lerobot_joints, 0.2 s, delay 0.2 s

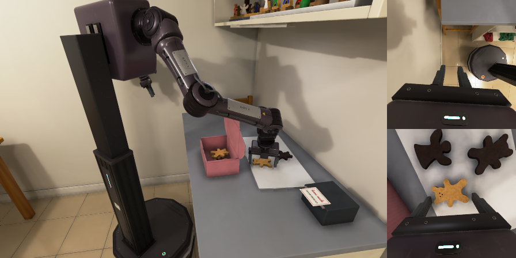R joints -18 41 23 64 -59 -25 12, 311 -552 24, 22 9 -97, 37 -93 0, 100. L joints 4 63 -15 102 -71 -18 49, 428 336 185, 19 -22 -96, -76 -65 0, 30. Torso joints 916. Base. Camera -454 -804 607, 67 58 -46, 63 -77 -6
{"right_j1.pos": -18.2, "right_j2.pos": 40.9, "right_j3.pos": 22.8, "right_j4.pos": 64.2, "right_j5.pos": -58.9, "right_j6.pos": -25.1, "right_j7.pos": 12.4, "right_grip.pos": 91, "left_j1.pos": 4.0, "left_j2.pos": 62.7, "left_j3.pos": -14.7, "left_j4.pos": 101.8, "left_j5.pos": -71.0, "left_j6.pos": -18.2, "left_j7.pos": 49.5, "left_grip.pos": 27, "t1.pos": 915.7, "forward.pos": 0.0, "left.pos": 0.0, "turn_left.pos": 0.0}

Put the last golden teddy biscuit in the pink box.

{"right_j1.pos": -18.1, "right_j2.pos": 41.0, "right_j3.pos": 22.8, "right_j4.pos": 64.0, "right_j5.pos": -59.1, "right_j6.pos": -25.1, "right_j7.pos": 12.4, "right_grip.pos": 85, "left_j1.pos": 4.0, "left_j2.pos": 62.7, "left_j3.pos": -14.7, "left_j4.pos": 101.8, "left_j5.pos": -71.0, "left_j6.pos": -18.2, "left_j7.pos": 49.5, "left_grip.pos": 27, "t1.pos": 915.7, "forward.pos": 0.0, "left.pos": 0.0, "turn_left.pos": 0.0}
